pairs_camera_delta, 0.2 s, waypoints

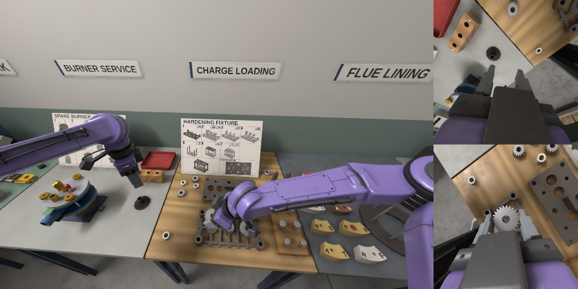R -14 251 511, -45 53 72, 45 -56 70, 56. L -284 120 514, 0 78 63, 51 54 -67, 47. Base. Camera 1484, 0 -78 -63

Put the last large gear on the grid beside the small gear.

R: position x=-1 y=+8 z=+5 rotation rx=+0.0 ry=-0.2 rz=+0.1 grip=-10 | L: position x=+0 y=+0 z=-1 | base forward=+0 left=+0 turn_left=+0.0
